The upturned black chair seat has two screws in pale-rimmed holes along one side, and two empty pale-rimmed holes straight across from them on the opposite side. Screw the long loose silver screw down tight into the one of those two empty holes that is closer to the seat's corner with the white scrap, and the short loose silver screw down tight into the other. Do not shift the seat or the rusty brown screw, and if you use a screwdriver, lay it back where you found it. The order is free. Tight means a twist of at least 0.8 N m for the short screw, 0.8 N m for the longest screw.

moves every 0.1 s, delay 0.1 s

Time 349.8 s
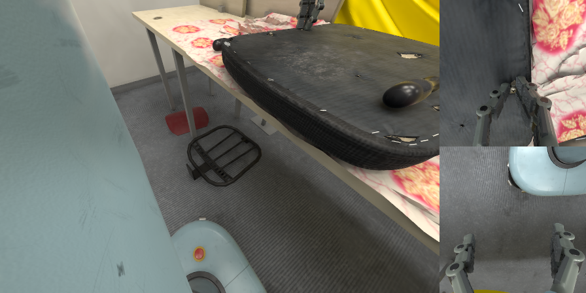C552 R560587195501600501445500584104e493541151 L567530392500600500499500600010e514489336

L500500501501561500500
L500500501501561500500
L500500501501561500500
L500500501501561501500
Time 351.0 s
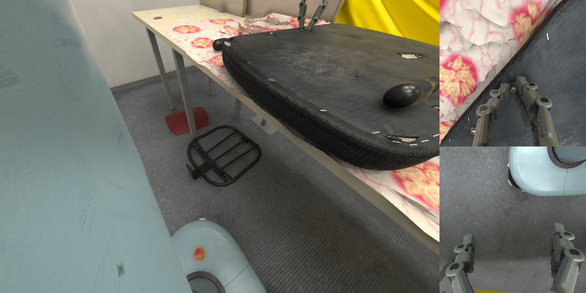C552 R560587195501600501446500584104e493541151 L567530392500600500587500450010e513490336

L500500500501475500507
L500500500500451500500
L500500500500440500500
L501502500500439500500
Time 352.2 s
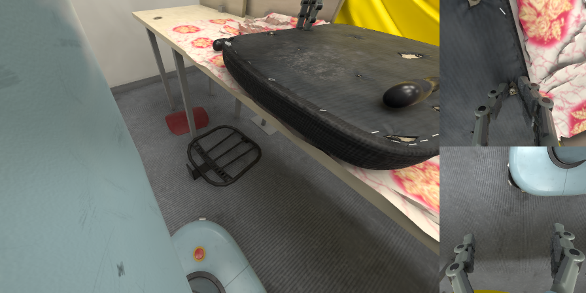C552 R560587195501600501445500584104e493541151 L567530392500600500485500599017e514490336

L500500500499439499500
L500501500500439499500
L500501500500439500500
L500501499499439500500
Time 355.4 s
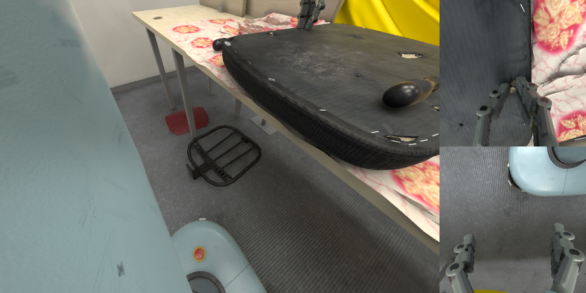C552 R560587195501600501445500584104e493541151 L567530392500600500498500600010e514489336

L498501501501563501500
L498500501501563501500
L498500501500562500500
L498501501500562500500
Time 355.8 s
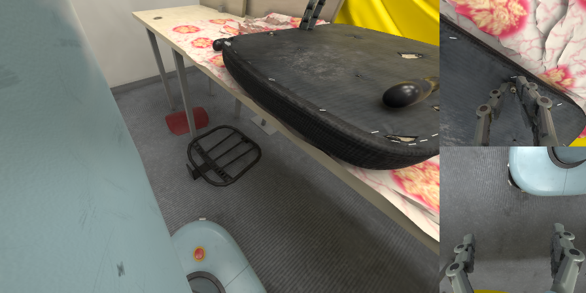C552 R560587195501600501446500584104e493541151 L567530392500600500576500565010e514490336

L499500500501562501500
L499500500501562501500
L499501500501562501500
L499501500501558501500
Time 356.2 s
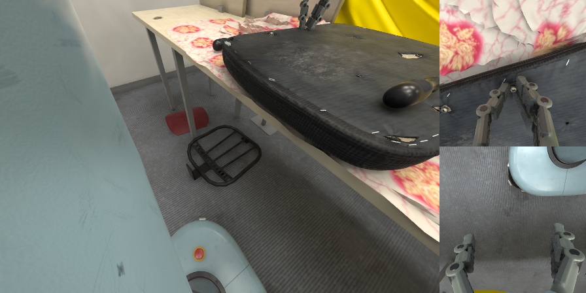C552 R560587195501600501446500584104e493541151 L567530392500600500600500492010e513490336

L499501500501537501500
L499501500500515500500
hold
hold
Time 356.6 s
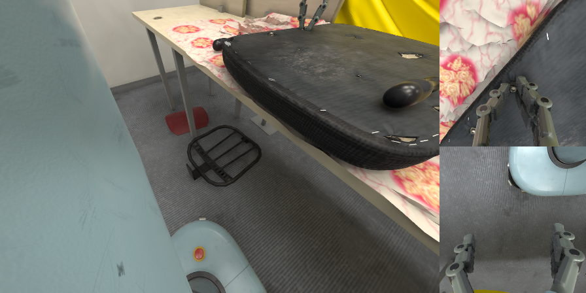C552 R560587195501600501446500584104e493541151 L567530392501600500586499450010e513490336

L500500500500500500500
hold
hold
hold
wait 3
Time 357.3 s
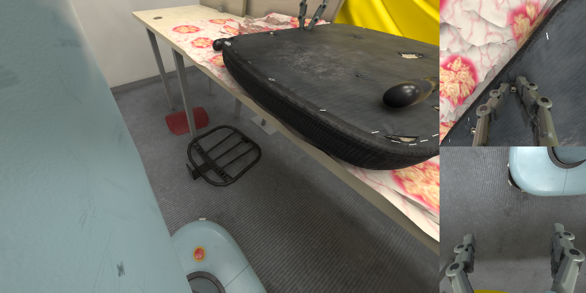C552 R560587195501600501446500584104e493541151 L567530392501600500586499450010e513490336

hold
L500500500500496500506
L499500500501475501500
L499500500500453501500
L498501500500441500500
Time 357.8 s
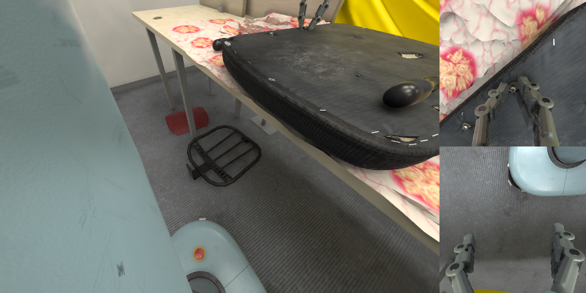C552 R560587195501600501446500584104e493541151 L567529392500600500598500482016e514489336

L500501500500439499500
L500501500500439500500
L500501499500439500500
L500501499500440500500
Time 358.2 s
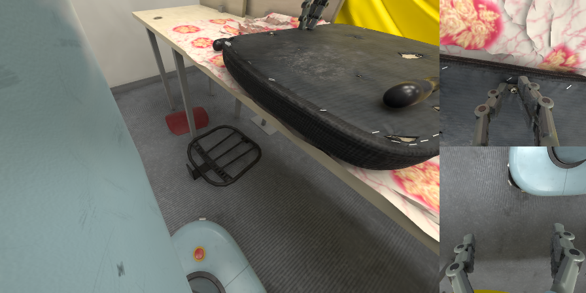C552 R560587195501600501446500584104e493541151 L567529392499600500582500557017e514489336

L500501500500440499500
L501501500500439499500
L501501500500439500500
L501501500500439500500
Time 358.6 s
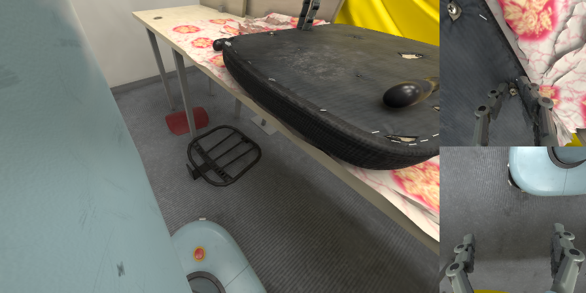C552 R560587195501600501446500584104e493541151 L567529392499600500497500600017e514489336

L501501500500439499500
L500501500500440499500
L500501500500440500500
L500501500500439500500
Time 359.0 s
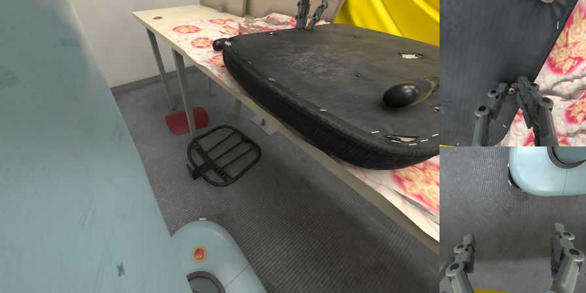C552 R560587195501600501445500584104e493541151 L567530392499600500420500560017e514489336

L500500501500439499500
L500501501500439499500
L500501500500439499500
L500500500500439500500
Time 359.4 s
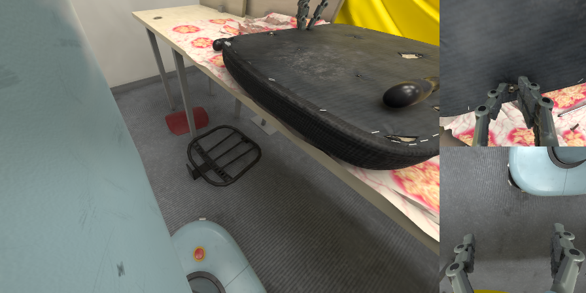C552 R560587195501600501445500584104e493541151 L567529392500600500401500486017e514489336

L500501500500440500500
L500501500500440499500
L500500500500439499500
L500501500500439499500
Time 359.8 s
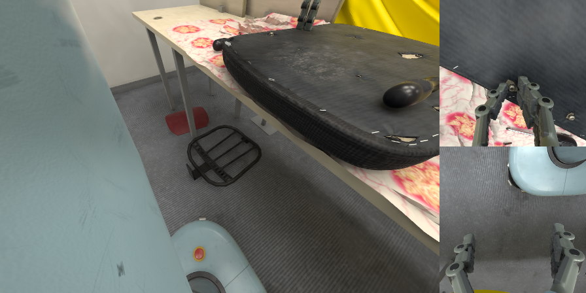C552 R560587195501600501446500584104e493541151 L567529392500600500458500409017e513490336

L500501499500439499500
L500500499500439499500
L501501500499448500492
L501501500500489500500
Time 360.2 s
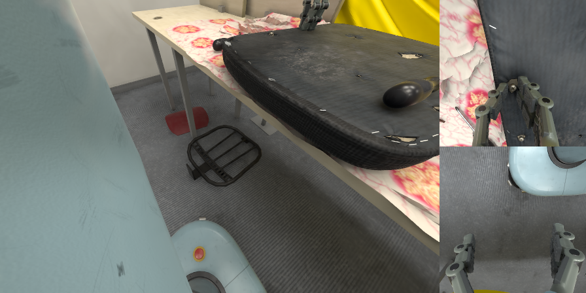C552 R560587195501600501446500584104e493541151 L567529392500600500540500408014e513490336

L500500500500533500500
L500500500500556500500
L500500500500562500500
L500500499501562500497
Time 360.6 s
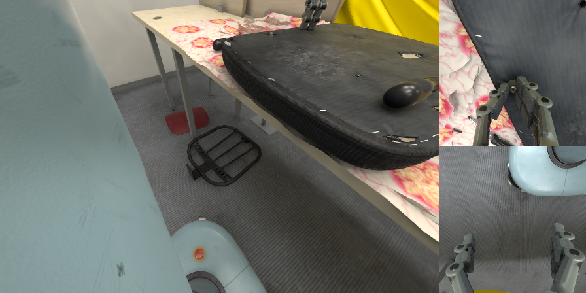C552 R560587195501600501445500584104e493541151 L567529392500600500478500403011e514489336

L499500499500562500497
L499500499500562500497
L499500499500562500500
L498500499500562500500
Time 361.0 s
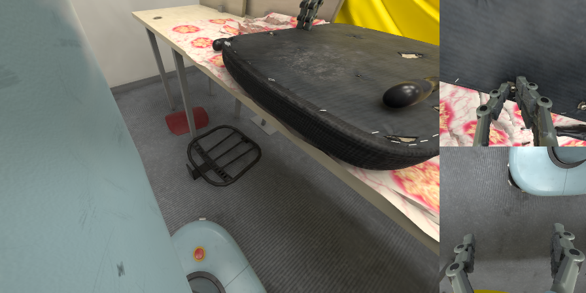C552 R560587195501600501445500584104e493541151 L567529392500600500416500446011e513489336

L498500499500562501500
L498500499500562501500
L498500500500562500500
L498500500500562500500
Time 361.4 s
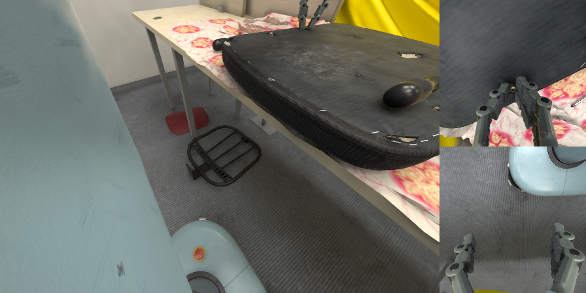C552 R560587195501600501445500584104e493541151 L567529392500600499410500543011e514489336

L498500500500561500500
L498500500500561501500
L498500500501562501500
L498500501501562500500
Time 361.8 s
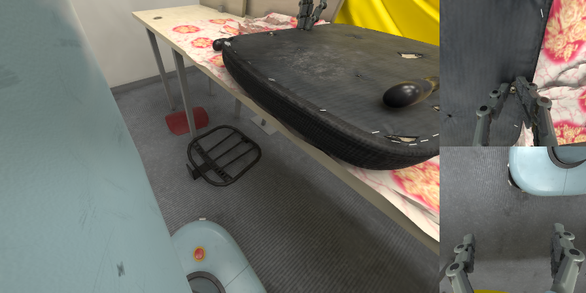C552 R560587195501600501445500584104e493541151 L567529392499600500476500597010e514489336

L498500501500562500500
L499500501500561501500
L499500501501561501500
L499500501501562500500
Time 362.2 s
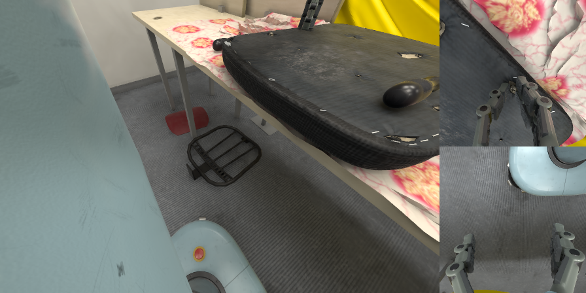C552 R560587195501600501446500584104e493541151 L567530392499600500561500579010e514489336

L499500501500561500500
L499500501501561500500
L499500500501561500500
L499500500501560500500
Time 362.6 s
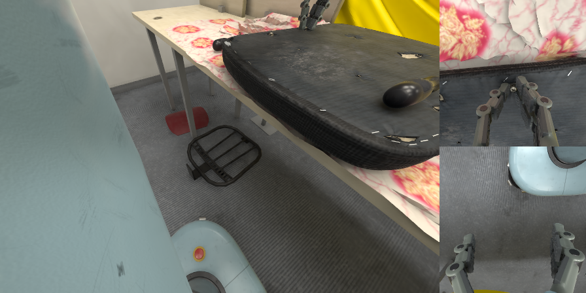C552 R560587195501600501446500584104e493541151 L567529392500600500600500502010e513490336

L499500500500556501500
L499500500500536501500
L500500500500514500500
hold
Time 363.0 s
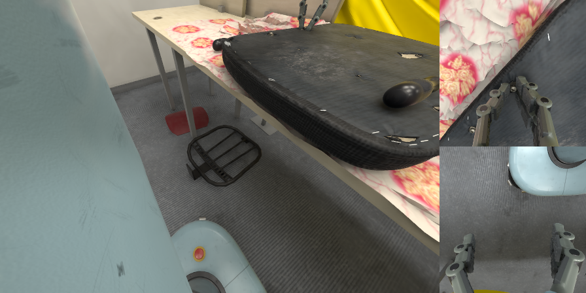C552 R560587195501600501446500584104e493541151 L567529392500600500587500450010e513490336

hold
L499500500500475500507
L499500500500450500500
L499500500500440500500
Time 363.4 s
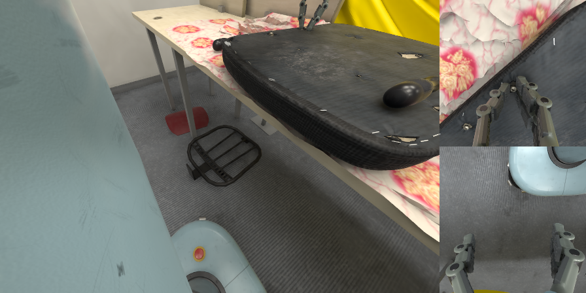C552 R560587195501600501446500584104e493541151 L567529392500600500598500483016e513490336

L500501500500440500500
L500501499500440500500
L501500499500439500500
L501500499500439499500
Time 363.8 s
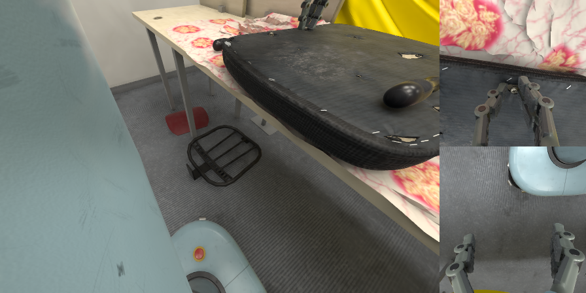C552 R560587195501600501446500584104e493541151 L567529392499600500576500566018e514489336

L501500499500440499500
L500501500500440500500
L500501500499439500500
L501500500500439499500
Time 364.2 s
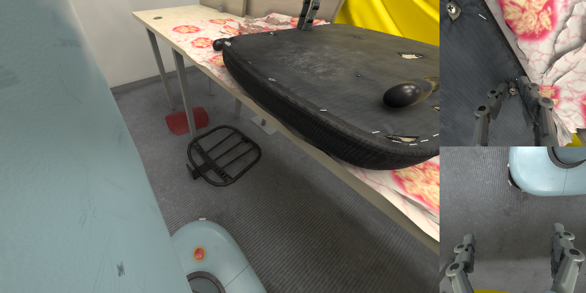C552 R560587195501600501446500584104e493541151 L567530392499600500497500600017e514489336

L500500500500439499500
L500500500500439500500
L500500500500440500500
L501500500500440499500
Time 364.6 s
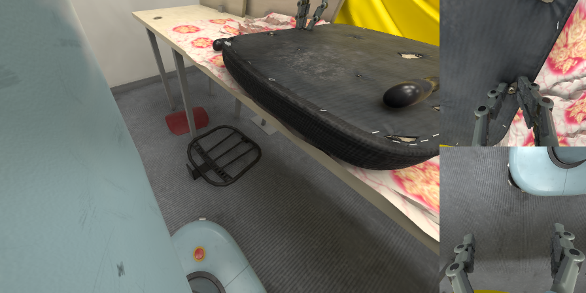C552 R560587195501600501445500584104e493541151 L567529392499600500420500560017e514489336

L500501500500439499500
L500501500499439499500
L500500499499439500500
L500500499500440500500
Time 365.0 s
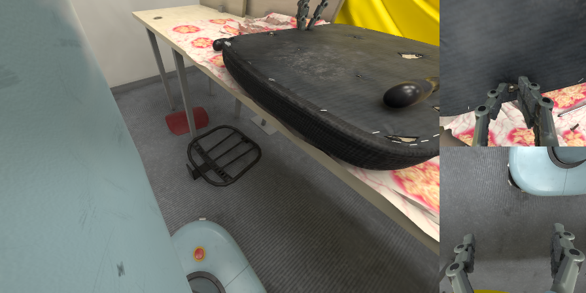C552 R560587195501600501445500584104e493541151 L567529392500600499403500475017e514489336

L500500500500440500500
L500501500500439499500
L500500500500439499500
L500500500500439499500
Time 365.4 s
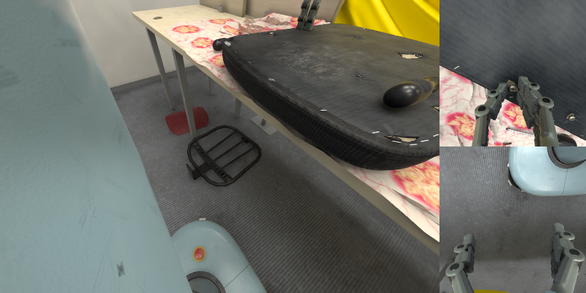C552 R560587195501600501445500584104e493541151 L567529392500600500458500409017e513490336

L500501500500439499500
L500501500499440500500
L500501499499448500491
L500500500500489500500
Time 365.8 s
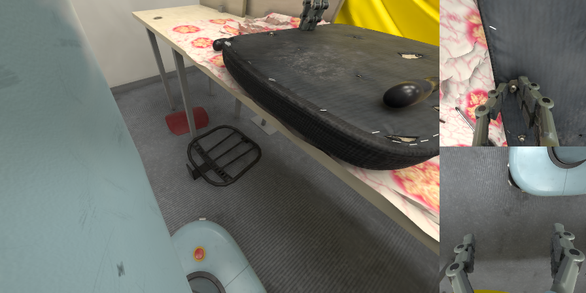C552 R560587195501600501446500584104e493541151 L567530392500600500540500408016e513489336

L500500500501533500500
L500500500501556500500
L500500500500561500500
L500501500500561500497
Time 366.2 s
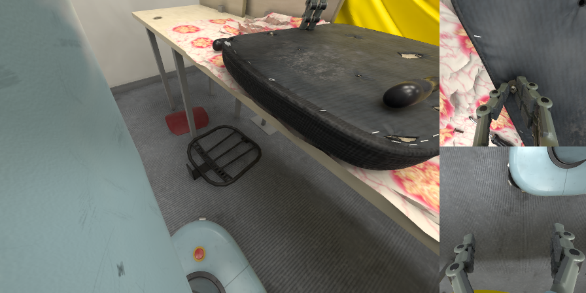C552 R560587195501600501445500584104e493541151 L567529392500600500476500403011e513490336

L499500499500561500497
L499500499500560501500
L499501499500560501500
L499500499500561501500
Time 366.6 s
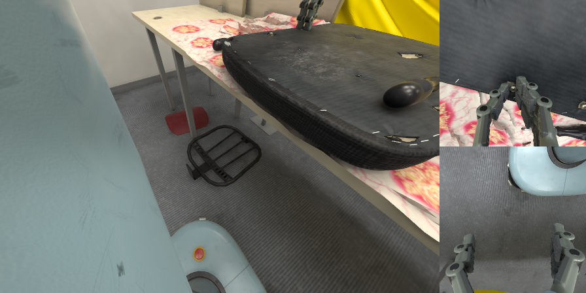C552 R560587195501600501445500584104e493541151 L567529392500600500410500457011e513490336

L498500500500561501500
L498501500500561501500
L498501500500560501500
L498500500500560501500
